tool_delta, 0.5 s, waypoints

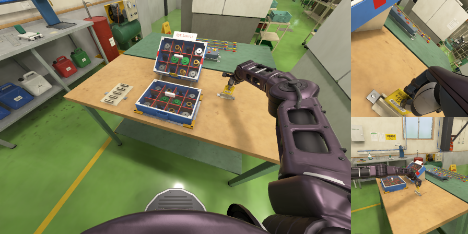R 327 449 579, 1 100 3, 32 -3 95, 0, tips 13 33 104, 20 44 106, 5 44 105, -8 34 52, -17 34 47. Base. Head 0 52. Camera 527, 0 79 62, 100 0 0

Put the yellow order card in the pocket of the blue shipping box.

R521482434500501500500t501513495i498493497m500494497r500500496l500501497 B500500500 E500499
